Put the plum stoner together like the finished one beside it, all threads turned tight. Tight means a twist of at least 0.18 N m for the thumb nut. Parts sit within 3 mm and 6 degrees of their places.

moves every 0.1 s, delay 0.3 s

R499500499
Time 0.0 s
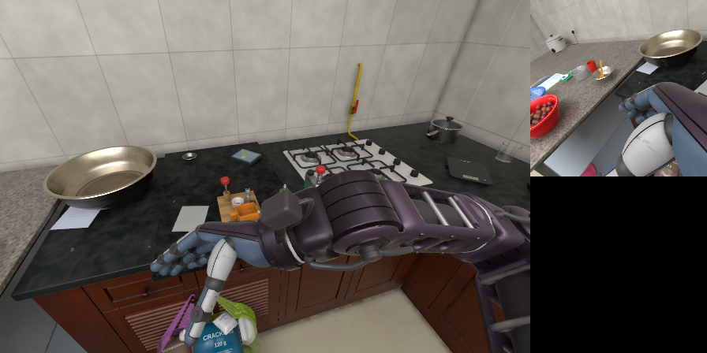C534 R478559288436554445440510579081t513490603i518589604m503590605r489590602l476588586e582561303 E497534

hold
R497499497497500500500
R495496494492499501500e497496501
R493493490485499501500e498494502
R492491487479499501500e497492502
R490487485473499501500e496490503
R488483484467500501500e494488504
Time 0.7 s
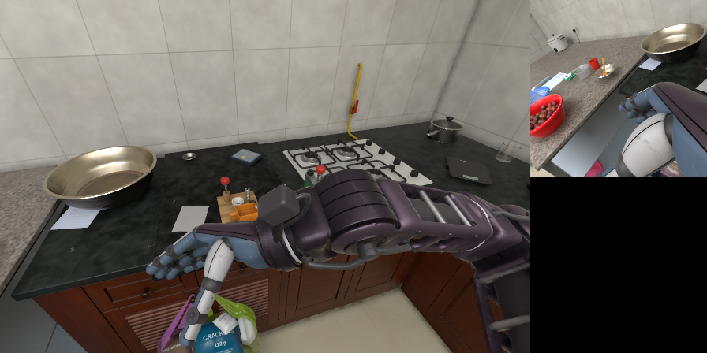C534 R477558286436549441439515578081t513490603i518589604m503590605r489590602l476588586e581560304 E497534

R485478485460501501500
R483474489455503499500
R481470495449505498500
R479468502445507496500
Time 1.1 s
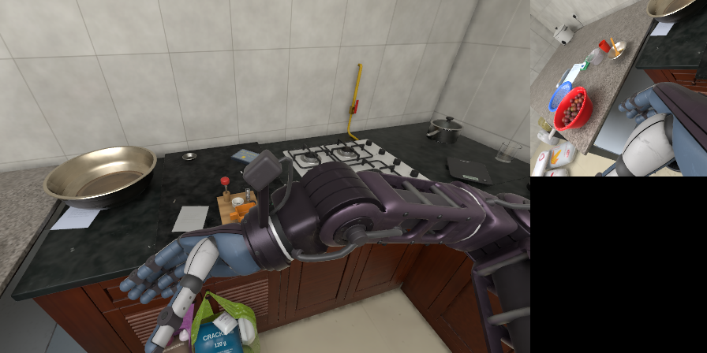C534 R474552280436522426438543566081t513490603i518589604m503590605r489590602l476588586e580556305 E497534

R477467511440510495500
R474468521436513494500
R472472533433517493500
R472479545431520492500e500432492
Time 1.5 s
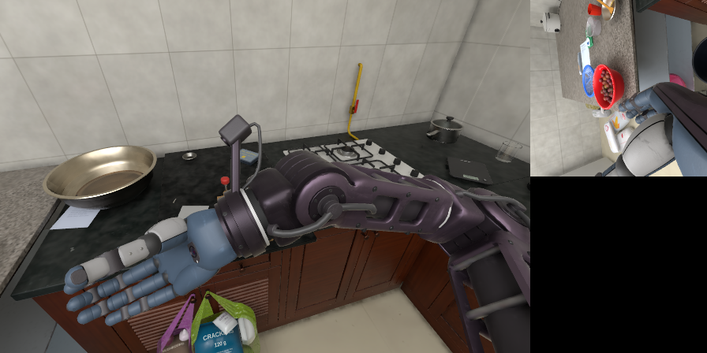C534 R465536280429467438445581519081t513490603i518589604m503590605r489590602l476588586e571557309 E497534

R474487555430523492500
R476497572425532491500
R482509580424537491500
R493518575429537495500e486467493
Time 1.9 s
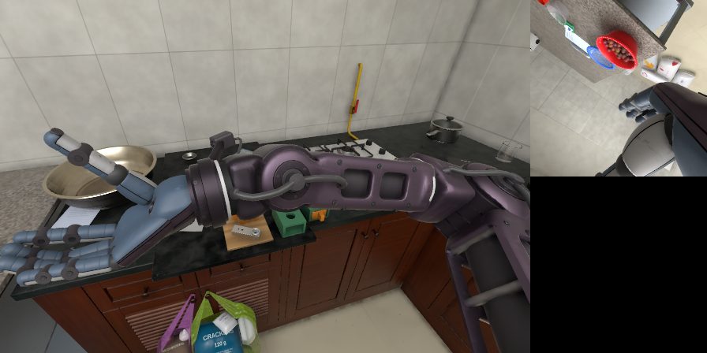C534 R455527296417444497451576457081t513490603i518589604m503590605r489590602l476588586e569541308 E497534

R504524572433540499500e486471493
R515530567437544502500e486472492
R526532559441547504500e485471490
R535532550446549506500e486471488
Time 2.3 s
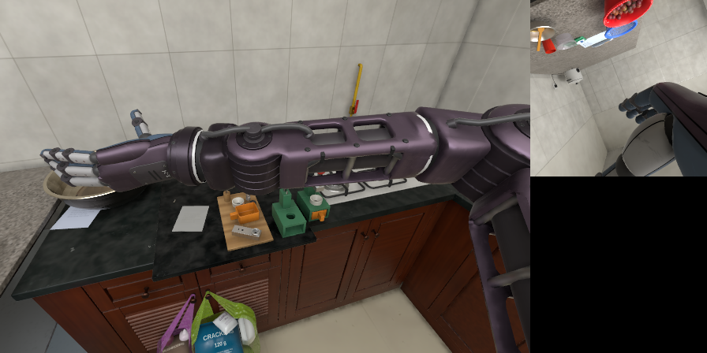C534 R452534329434489575425523438081t513490603i518589604m503590605r489590602l476588586e564526305 E497534

R542530540453550508500e487472487
R546526530459551509500e487474487
R548521520465551510500e488477487
R546516511470549510500e488479487
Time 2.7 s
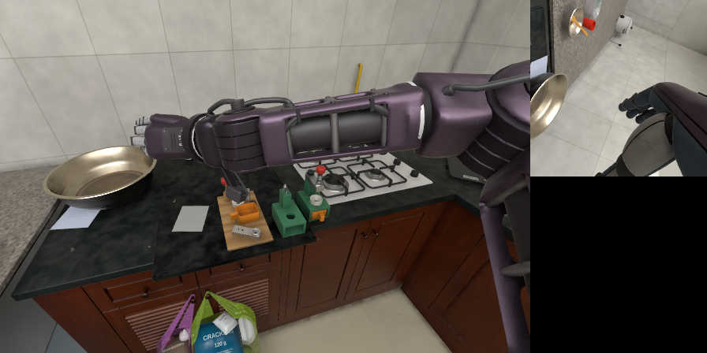C534 R464547349482543588402490485081t513490603i518589604m503590605r489590602l476588586e560518303 E497534

R544512503475546509500e489481487
R539508497480543508500e490483488
R533504493484538507500e491485489
R528502491488533506500e492488491
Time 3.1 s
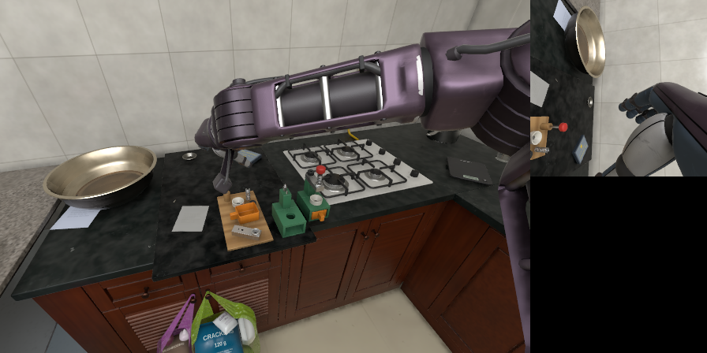C534 R487556356527581551422487561081t513490603i518589604m503590605r489590602l476588586e555507296 E497534

R522500491490528505500e494490492
R517500492493522504500e495492493
R511499493495516503500e496494495
R506499495497510501500e497497497
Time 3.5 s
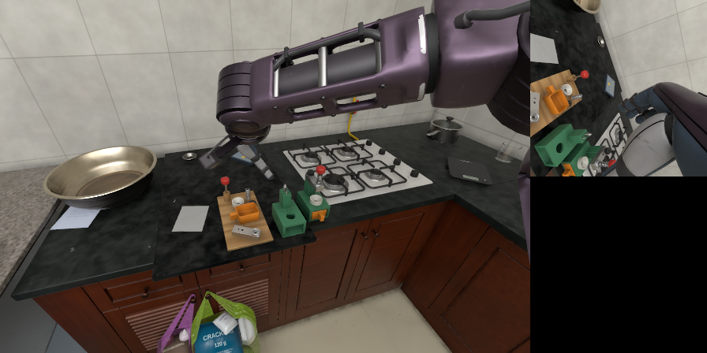C534 R500558353536591520459496591081t513490603i518589604m503590605r489590602l476588586e552502292 E497534

hold
hold
R499500499500500500500
hold
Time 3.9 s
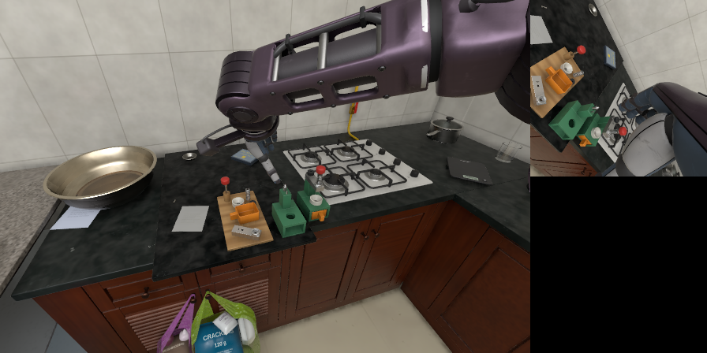C534 R503558351536593510474500597081t513490603i518589604m503590605r489590602l476588586e551501291 E497534

hold
hold
hold
R498499498
R497499498
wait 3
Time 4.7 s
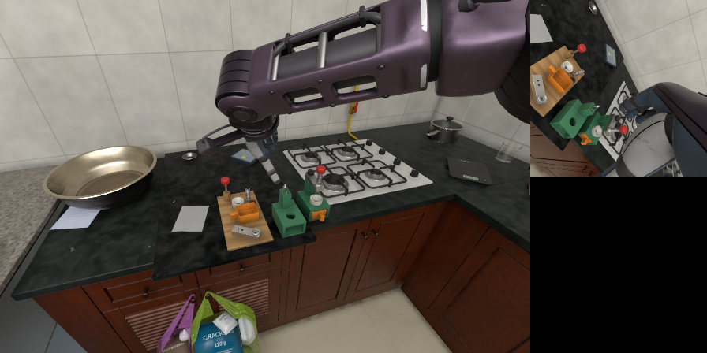C534 R503558351536593509474500597081t513490603i518589604m503590605r489590602l476588586e551501291 E497534

E500501
E493514
E482537
E471559
E469563
E478546
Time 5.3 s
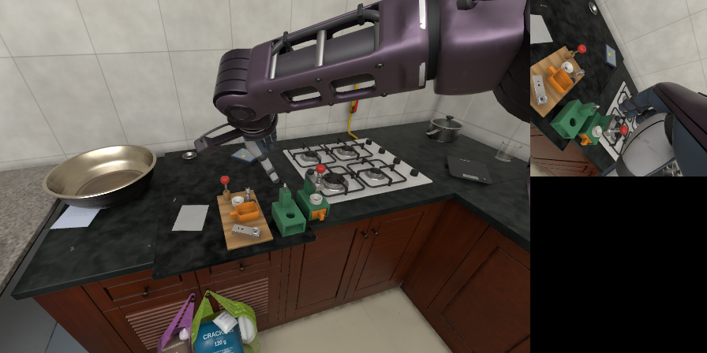C536 R501557351536593510473500596081t513490603i518589604m503590605r489590602l476588586e550500292 E496536

hold
hold
hold
hold
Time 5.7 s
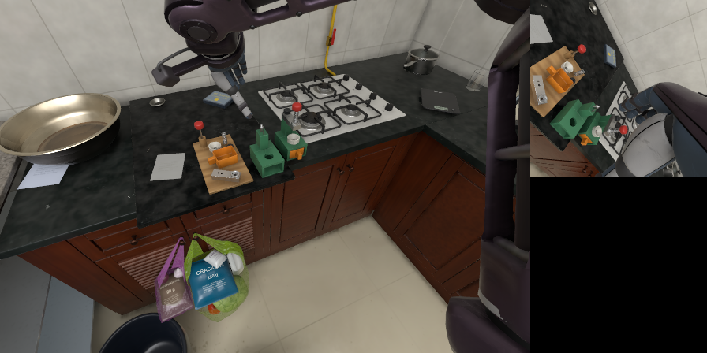C549 R488553353535593514463500593081t513490603i518589604m503590605r489590602l476588586e543496300 E490549

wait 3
R499504499e500504500
R499511499e500511500
R499520499e500519500
R499527499e500524501
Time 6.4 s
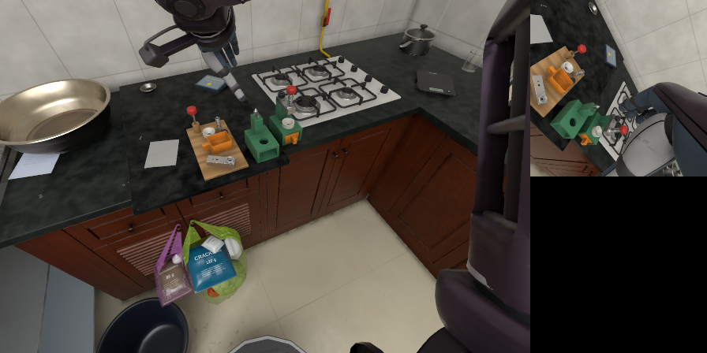C550 R487553353535593514462500592081t513490603i518589604m503590605r489590602l476588586e543496300 E489550

R499529499e500525501
R499525499e500524500
R499523499e500524500
R499523498e501524500
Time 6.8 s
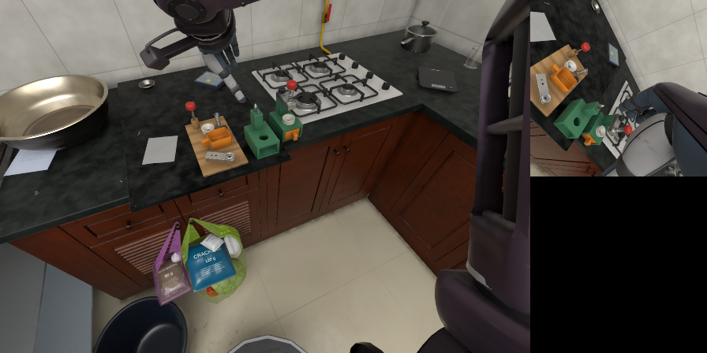C550 R487554353535593514462500592081t513490603i518589604m503590605r489590602l476588586e542497301 E489550

R499523499e501523500
R499519499e501522499
R499512499e501517498
hold
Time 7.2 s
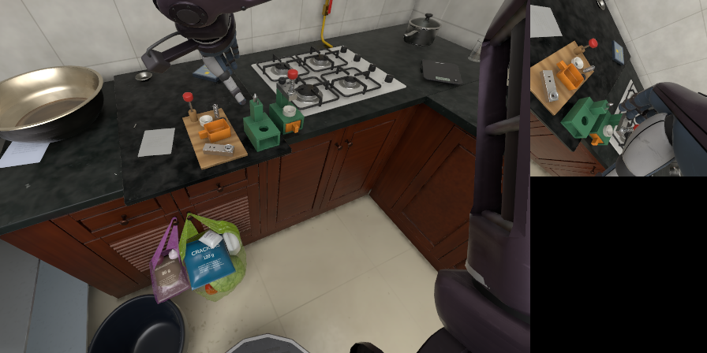C550 R487554353535593514462500592081t513490603i518589604m503590605r489590602l476588586e542496301 E489550

hold
hold
hold
hold
